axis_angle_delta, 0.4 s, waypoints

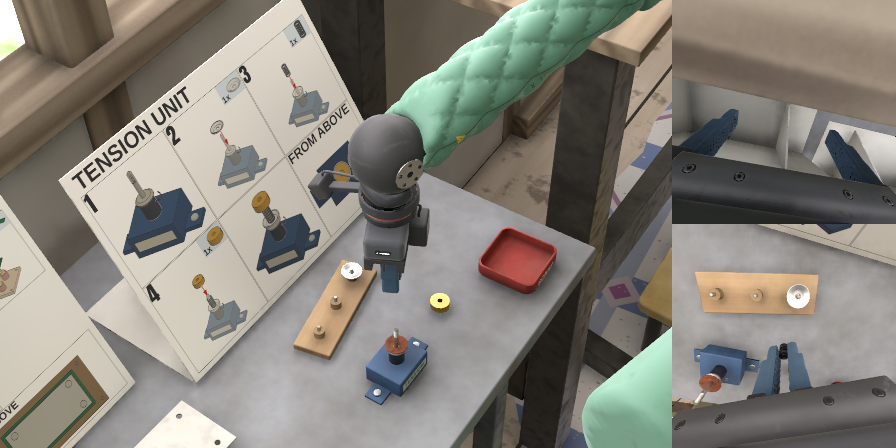R 541 -233 55, 0 0 -100, 43 -90 0, 11. L 913 139 196, 0 0 -100, 0 -100 0, 110. Camera 35 500 1096, 43 -54 -73, -81 -58 -5

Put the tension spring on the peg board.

right position: -0.1 0.0 -3.1; rotation: 0.45 -0.83 0.32 0.2; gripper: 0.7
left position: -0.1 -0.1 0.0; rotation: -0.63 -0.78 -0.07 0.1
